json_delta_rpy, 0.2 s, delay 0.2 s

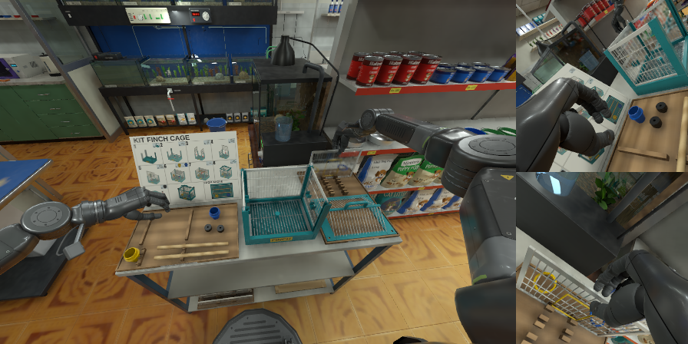R 667 -414 175, -1 0 -100, 100 7 -1, 13, tips 15 33 124, 21 61 125, 4 61 125, -13 61 122, -27 63 109. L 405 265 173, 27 -39 -88, -50 72 -47, 16, tips 15 -31 125, 24 -62 125, 6 -62 125, -10 -40 66, -21 -39 60. Base. Head -5 43. Camera 75 -7 628, 73 -6 -68, -9 -100 0

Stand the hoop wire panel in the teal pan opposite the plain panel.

{"right": {"grip": 0.00, "thumb": {"thumb_x": 0.1, "thumb_y": 3.8, "thumb_z": 0.1}, "index": {"index_x": 0.0, "index_y": -4.1, "index_z": 0.1}, "middle": {"middle_x": 0.0, "middle_y": -3.2, "middle_z": 0.1}, "ring": {"ring_x": 0.0, "ring_y": -4.9, "ring_z": 0.1}, "little": {"little_x": -0.2, "little_y": -5.3, "little_z": 0.0}}, "left": {"grip": 0.17}}
